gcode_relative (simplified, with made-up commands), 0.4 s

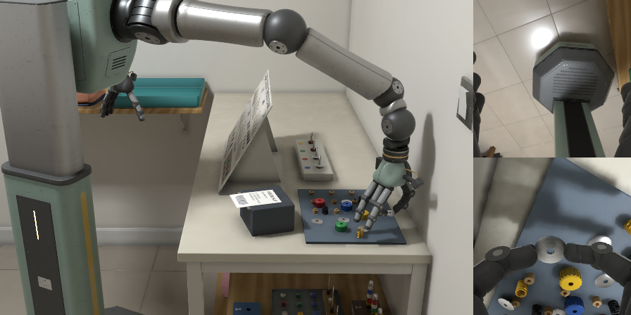R 161 -840 49, 0 0 -100, -82 57 0, 21, tips 0 -22 129, 23 88 140, 0 17 130, -23 83 143. L 454 170 90, 0 0 -100, 0 -100 0, 126, tips 0 76 145, 23 -74 147, 0 -74 147, -23 -74 147. Base. Camera -1171 -1075 721, 83 41 -37, 44 -90 -1

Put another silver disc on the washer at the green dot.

T1 G91 G1 X52.6 Y45.4 Z15.4 A0.0 B0.1 C-2.9 S6.5
T1 M100 (index) 0.0 -3.3 0.7
